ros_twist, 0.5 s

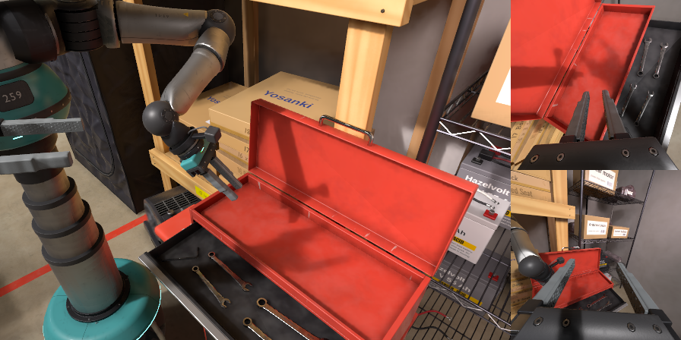R 383 -9 1144, 53 84 -7, 85 -53 2, 80. L 367 285 875, 42 41 -81, 48 -86 -19, 24. Camera 828 -111 1376, -57 57 -59, 72 70 -1

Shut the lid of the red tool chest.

right_twist: {linear: {x: 0.000, y: 0.000, z: 0.000}, angular: {x: 0.00, y: 0.00, z: 0.00}}
right_gripper: {position: 0.080}
left_twist: {linear: {x: 0.090, y: 0.141, z: 0.147}, angular: {x: 0.17, y: 0.19, z: -0.39}}
left_gripper: {position: 0.024}
